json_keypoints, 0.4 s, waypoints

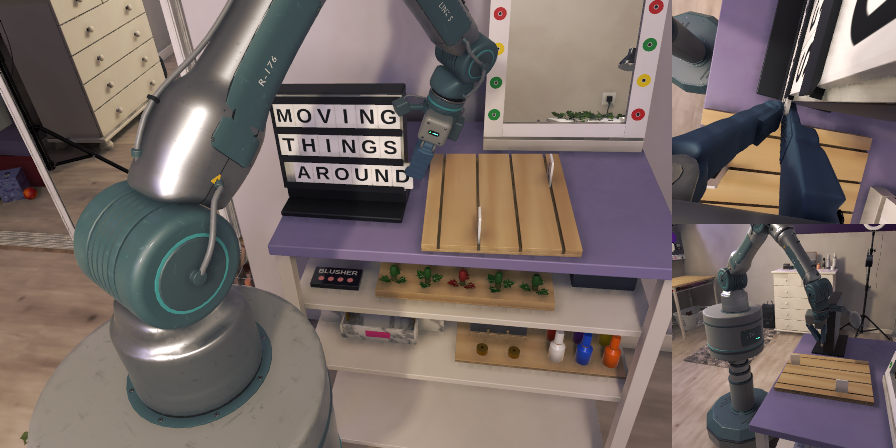R 595 42 88, -12 33 -93, 93 37 1, 3. Camera -179 -437 638, 60 54 -58, 61 -79 -11
{"arm": {"points": [610.4, 2.3, 199.8, 585.0, 38.1, 87.5, 606.0, 46.6, 87.8]}}

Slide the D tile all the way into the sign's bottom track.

{"arm": {"points": [612.5, 3.6, 199.6, 580.0, 36.6, 87.6, 612.1, 49.5, 87.4]}}
